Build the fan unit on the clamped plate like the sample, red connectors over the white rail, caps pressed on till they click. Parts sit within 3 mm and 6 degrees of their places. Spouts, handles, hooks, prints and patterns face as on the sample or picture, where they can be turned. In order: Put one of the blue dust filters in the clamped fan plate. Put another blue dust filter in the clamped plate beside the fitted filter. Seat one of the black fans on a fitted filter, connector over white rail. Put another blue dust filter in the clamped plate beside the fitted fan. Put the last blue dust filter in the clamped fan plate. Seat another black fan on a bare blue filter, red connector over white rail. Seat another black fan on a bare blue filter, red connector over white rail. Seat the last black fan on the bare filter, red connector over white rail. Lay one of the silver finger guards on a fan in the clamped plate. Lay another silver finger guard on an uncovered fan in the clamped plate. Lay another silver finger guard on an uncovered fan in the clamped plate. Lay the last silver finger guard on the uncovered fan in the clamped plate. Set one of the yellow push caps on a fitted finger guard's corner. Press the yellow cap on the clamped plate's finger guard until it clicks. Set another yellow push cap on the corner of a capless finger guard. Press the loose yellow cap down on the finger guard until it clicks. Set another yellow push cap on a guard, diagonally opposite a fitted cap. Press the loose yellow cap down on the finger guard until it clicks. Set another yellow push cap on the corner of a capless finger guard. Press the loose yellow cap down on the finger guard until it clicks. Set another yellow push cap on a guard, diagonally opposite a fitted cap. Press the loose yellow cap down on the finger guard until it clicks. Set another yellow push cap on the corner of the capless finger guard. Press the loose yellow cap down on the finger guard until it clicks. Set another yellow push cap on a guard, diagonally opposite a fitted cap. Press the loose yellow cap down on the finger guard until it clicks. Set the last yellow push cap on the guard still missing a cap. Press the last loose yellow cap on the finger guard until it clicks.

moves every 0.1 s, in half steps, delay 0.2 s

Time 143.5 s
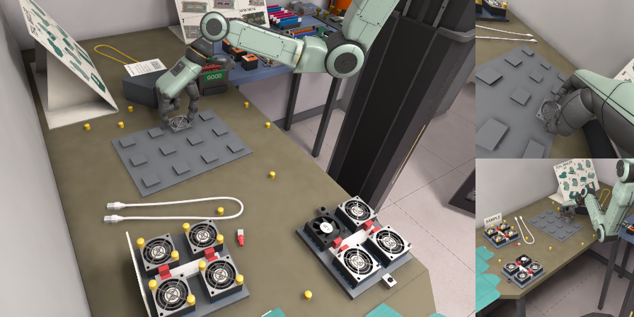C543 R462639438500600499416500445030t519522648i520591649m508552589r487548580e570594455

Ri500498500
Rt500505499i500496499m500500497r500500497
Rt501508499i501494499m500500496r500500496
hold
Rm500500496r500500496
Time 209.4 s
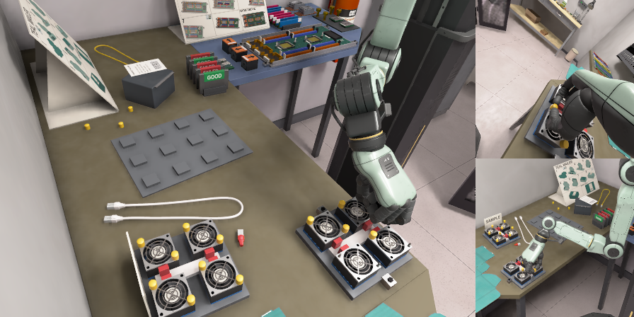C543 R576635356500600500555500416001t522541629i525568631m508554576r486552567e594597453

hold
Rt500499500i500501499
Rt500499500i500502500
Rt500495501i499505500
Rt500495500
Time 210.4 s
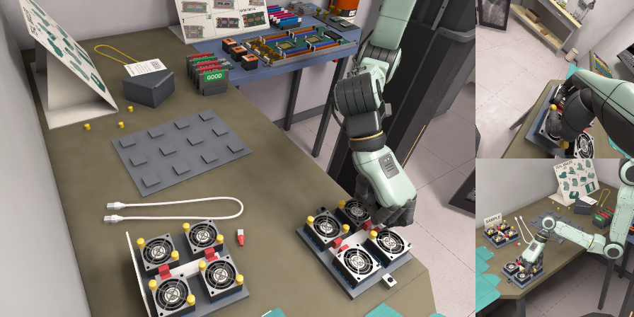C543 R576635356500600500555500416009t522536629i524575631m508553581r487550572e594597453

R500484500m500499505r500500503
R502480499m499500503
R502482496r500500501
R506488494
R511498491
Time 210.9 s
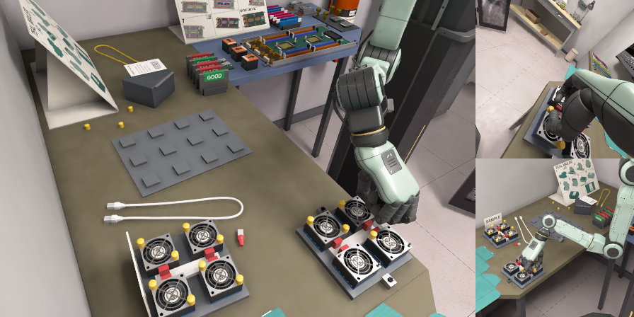C543 R576632356500600500555500416008t522536629i524575631m508552589r487548579e594597453

R511508491
R504516495
R502520499
R500522500
R501526502
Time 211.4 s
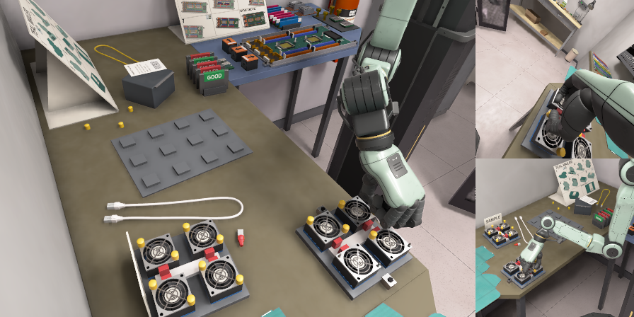C543 R578633354500600500555500416008t522537628i524576631m507552589r487548579e593597452

R502532499t501500502
R502534496
hold
Rt501498506
Rt501497507
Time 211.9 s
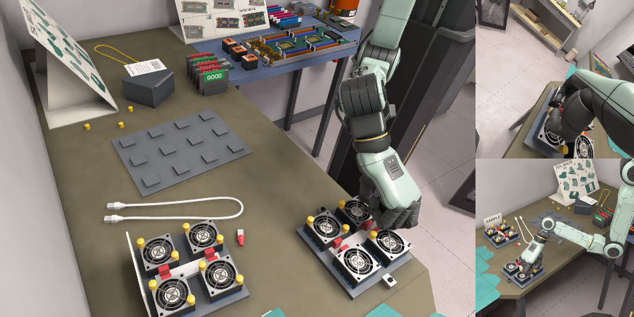C543 R577635355500600500555500416006t522539623i524576631m507552589r487548579e593597452

Rt500497508
R506520494
R507504496t500496509
R505482497
R502454499t501496507
R500438500t501499502
R499444503t500502497
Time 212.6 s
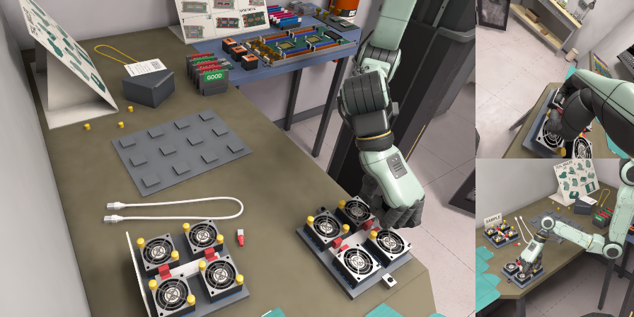C543 R578632354500600501555501416009t522536631i524576631m507552589r487548579e593597452

R500466500
Rt500502496
hold
Rt500500499
hold
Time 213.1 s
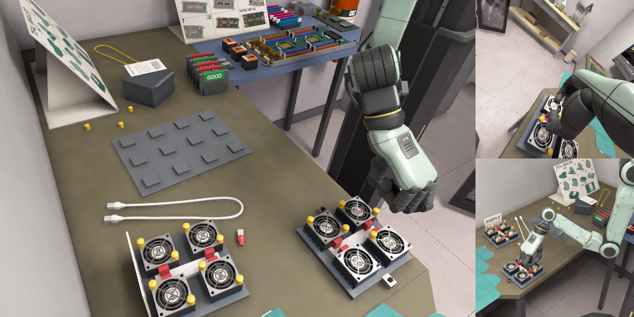C543 R578621354500600500555500416008t522537630i523576631m507552589r487548579e592597449

B501500498
B502500493
B504500485
R498500501 B507500477
B510500469
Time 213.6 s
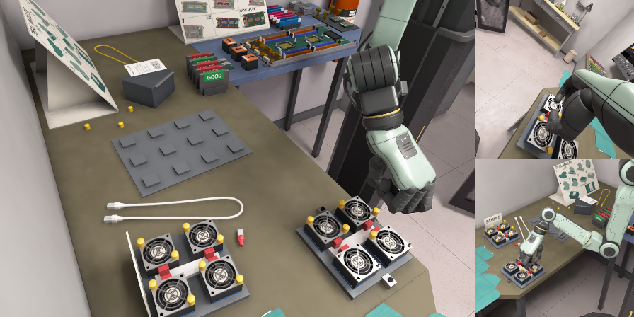C543 R577621354500600500554500416008t522537629i523576631m507552589r487548579e591597448

B512500462
R497500499 B514499456
B515499451
B516499447
B518499442
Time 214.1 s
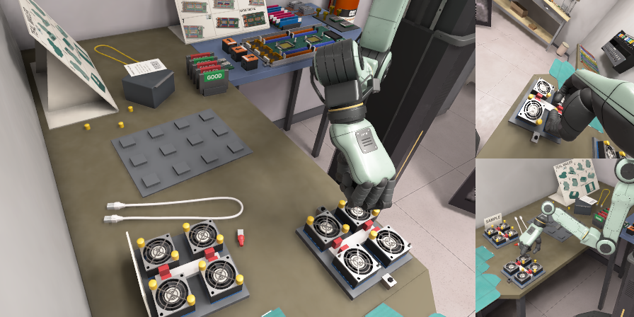C543 R558621356500600500543500410008t522537629i524576631m507552589r487548579e584597448

R498500501 B519499438
B520499436
B520499435
B520499435
B520499435
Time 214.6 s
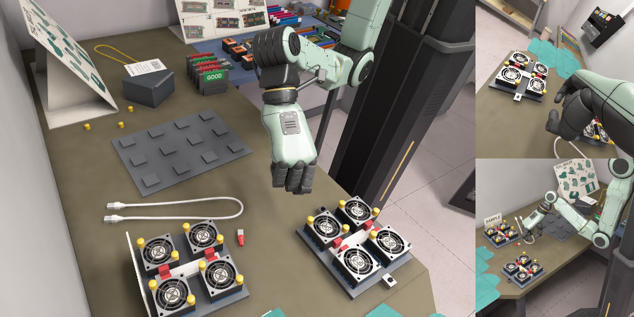C543 R526621366500600500521500402008t522537629i524576631m507552589r487548579e572597449

B520499437
B519499439
B518499442
B517499447
B515499452
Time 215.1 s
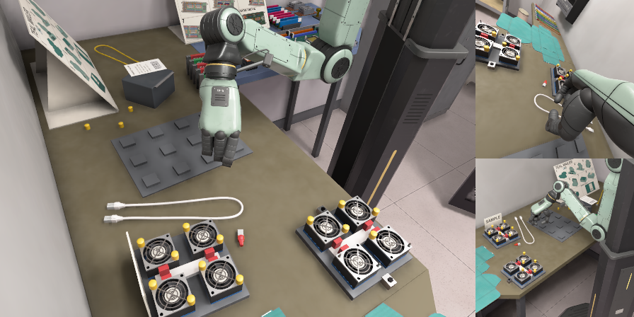C543 R494621384500600500497500400008t522537629i523576631m507552589r487548579e559597453

B513499458
R502500499 B511499464
B509499472
B507500479
R502500499 B504500486
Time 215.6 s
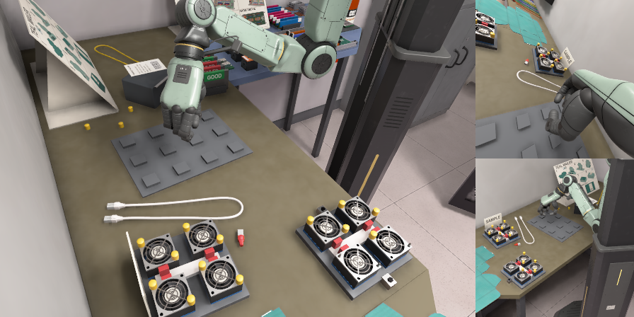C543 R476621400500600500480500402008t522537629i524576631m507552589r487548579e551597458

hold
hold
hold
hold
R500500500
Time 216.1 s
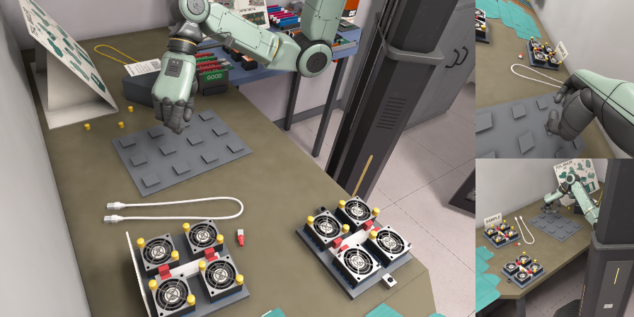C543 R470621407500600500474500403008t522537629i524576631m507552589r487548579e549597459

hold
hold
R486492508
R466488520
R440500536500502500500
